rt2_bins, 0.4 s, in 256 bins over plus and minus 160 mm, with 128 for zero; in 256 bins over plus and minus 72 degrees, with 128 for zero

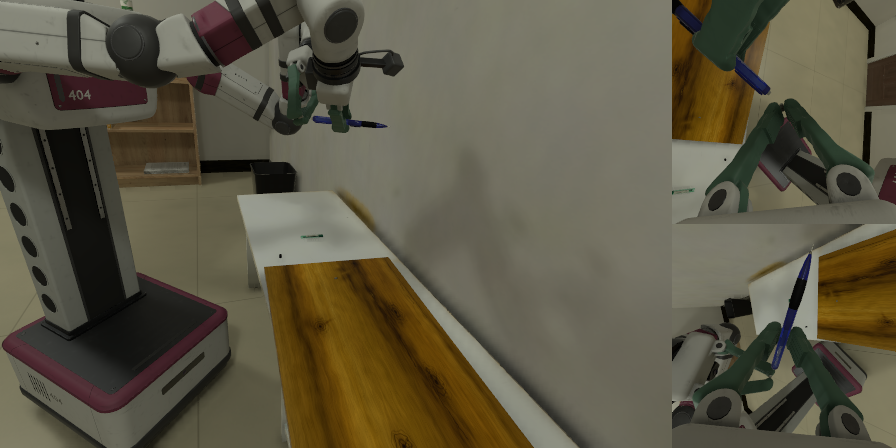R 541 135 415, -18 68 -71, 18 -68 -71, 10. L 458 126 413, 19 -68 -71, -29 -73 62, 3. Camera 798 -448 510, -36 83 -43, 90 43 7

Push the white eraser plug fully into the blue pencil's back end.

0 128 128 128 128 128 128 254 132 126 130 124 157 157 255
